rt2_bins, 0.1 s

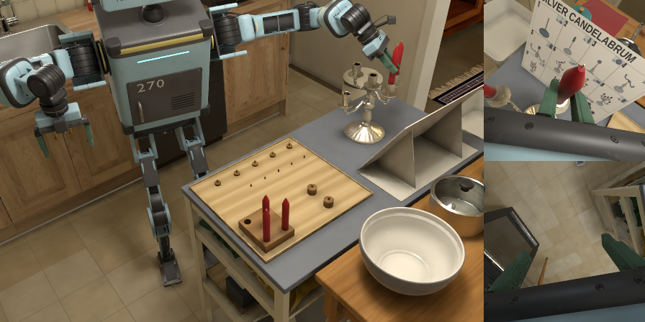R 378 -346 290, 0 0 -100, 0 100 0, 110. L 419 698 313, 52 48 -71, 67 -74 0, 20. Base. Camera 1551 -259 1077, -73 26 -63, 37 93 -4

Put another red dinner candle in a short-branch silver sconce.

0 128 128 128 128 128 128 0 128 128 126 128 128 128 255 128 128 128
